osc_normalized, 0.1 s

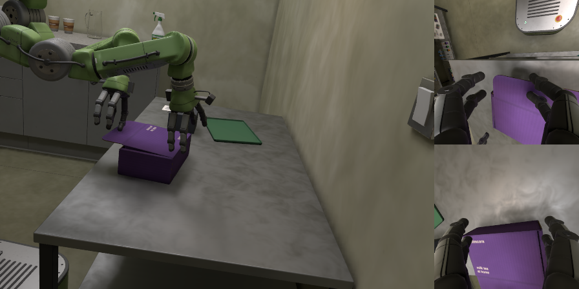R 652 -8 140, 17 25 -95, -20 -94 -29, 126, tips 18 -74 147, 18 74 146, -18 74 146, -18 -74 146. L 411 3 123, 1 -42 -91, 1 91 -42, 76, tips 18 46 147, 18 -46 147, -18 -46 147, -18 46 146. Base. Camera 823 -1047 496, -8 94 -34, 98 13 15

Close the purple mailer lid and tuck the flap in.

[0.037, 0.132, -0.010, -0.030, 0.019, 0.184, -1.00, 0.000, 0.000, 0.000, 0.000, 0.000, 0.000, 0.000, 0.000, 0.000, 0.000, 0.000, 0.000, 0.000, 0.000, 0.000, 0.000, 0.000, 0.000, -0.20, 0.000, 0.000, 0.000, 0.000, 0.000, 0.000, 0.000, 0.000, 0.000, 0.000, 0.005, 0.006, 0.000, 0.000, 0.000]
